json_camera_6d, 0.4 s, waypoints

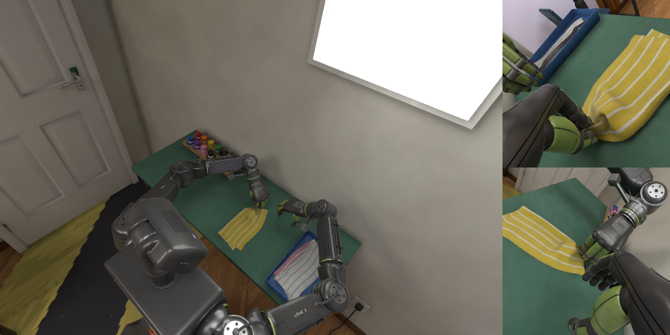R 151 219 1168, -15 61 78, -73 -60 32, 58, tips 14 10 125, 21 83 125, 4 83 126, -13 83 121, -28 85 110. L 24 178 1276, -4 69 72, -52 -63 57, 0, tips 14 -37 126, 20 -51 126, 4 -53 127, -13 -47 122, -28 -49 109. Base. Camera 1076, 5 -69 -72
{"right": {"position": [0.151, 0.219, 1.168], "rotation": [-0.662, 0.519, -0.541, -0.734, -0.597, 0.325], "gripper": 0.058, "thumb": [0.014, 0.010, 0.125], "index": [0.021, 0.083, 0.125], "middle": [0.004, 0.083, 0.126], "ring": [-0.013, 0.083, 0.121], "little": [-0.028, 0.085, 0.110]}, "left": {"position": [0.024, 0.178, 1.276], "rotation": [-0.851, 0.353, -0.388, -0.523, -0.634, 0.570], "gripper": 0.000, "thumb": [0.014, -0.037, 0.126], "index": [0.020, -0.051, 0.126], "middle": [0.004, -0.053, 0.127], "ring": [-0.013, -0.047, 0.122], "little": [-0.028, -0.049, 0.109]}, "base": [0.000, 0.000, 0.000]}

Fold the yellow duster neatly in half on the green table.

{"right": {"position": [0.151, 0.219, 1.168], "rotation": [-0.662, 0.519, -0.541, -0.734, -0.597, 0.325], "gripper": 0.058, "thumb": [0.015, 0.010, 0.125], "index": [0.022, 0.083, 0.125], "middle": [0.004, 0.084, 0.126], "ring": [-0.012, 0.083, 0.122], "little": [-0.027, 0.085, 0.110]}, "left": {"position": [0.021, 0.163, 1.274], "rotation": [-0.822, 0.389, -0.416, -0.568, -0.613, 0.550], "gripper": 0.000, "thumb": [0.017, -0.064, 0.116], "index": [0.019, -0.038, 0.120], "middle": [0.005, -0.046, 0.123], "ring": [-0.013, -0.048, 0.122], "little": [-0.028, -0.049, 0.109]}, "base": [0.000, 0.000, 0.000]}
